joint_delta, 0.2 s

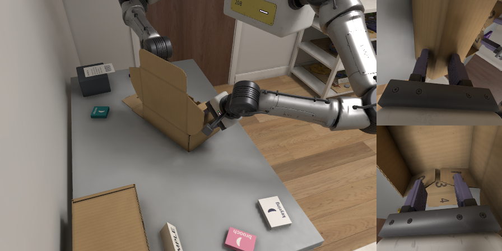R joints 75 20 -95 98 74 -82 -19, 480 -19 78, 1 0 -100, 99 15 1, 52. L joints 35 56 -53 118 83 -58 52, 426 186 83, 8 -63 -77, 10 -76 64, 38. Torso joints 401. Base. Camera 884 670 633, -46 -60 -66, -80 60 1

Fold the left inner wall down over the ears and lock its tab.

R497505498504502500499507 L539477464524415415590499 T499 B500500500
